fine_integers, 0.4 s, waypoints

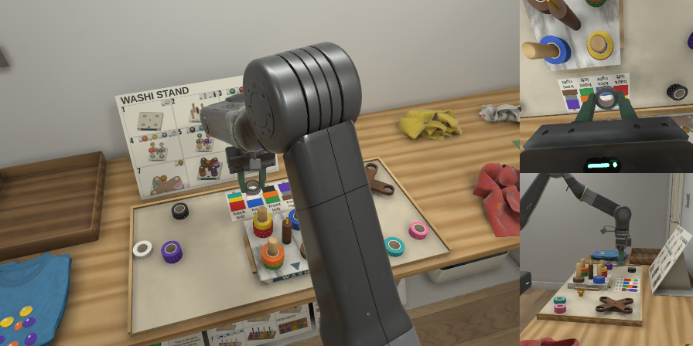R 639 57 114, 0 0 -100, 1 100 0, 39. Base. Camera 19 176 741, 72 -16 -68, -25 -97 -3
63930,5698,11442,118,31372,39,3941,0,0,0

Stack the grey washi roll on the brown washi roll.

51335,-883,16287,117,31436,16,3543,3,11,0
